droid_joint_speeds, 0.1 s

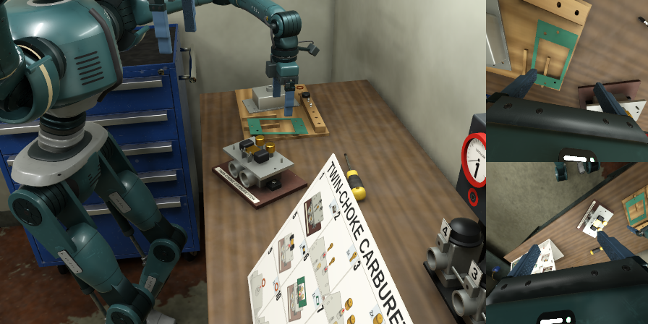R joints 148 31 -116 92 -42 98 -127, 390 -148 411, 0 0 -100, 0 100 0, 110. L joints 98 41 -104 89 -81 83 72, 504 216 116, -5 -2 -100, 45 -90 -1, 110. Torso joints 418. Base. Camera 738 -925 674, -25 80 -54, 96 26 -5

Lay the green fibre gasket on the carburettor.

[0.00, 0.00, 0.00, 0.01, 0.00, 0.00, 0.00, 0.00, -0.10, 0.15, -0.24, -0.20, 0.02, -0.22, -0.66, 0.00, 0.002, 0.000, 0.000, 0.00]
